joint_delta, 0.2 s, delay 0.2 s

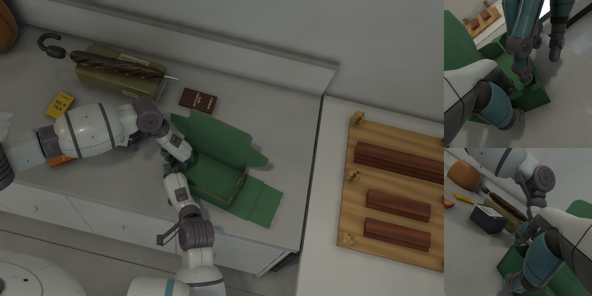R joints -13 12 -2 129 27 -39 -17, 490 -149 83, 49 19 -85, 80 30 53, 46, tips 21 12 152, 21 103 153, 8 55 93. L joints 64 16 -77 81 80 -64 -48, 583 -150 28, 1 9 -100, 24 97 9, 4, tips 20 -46 152, 29 -68 153, 7 -71 153. Torso joints 560. Base. Camera 31 -229 1342, 43 -5 -90, 7 -99 9

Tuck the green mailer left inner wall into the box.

R490471486489416525546500t500500500i500500500m501500500 L500499499499499501501496t510469486i500518491m500508497 B500500500
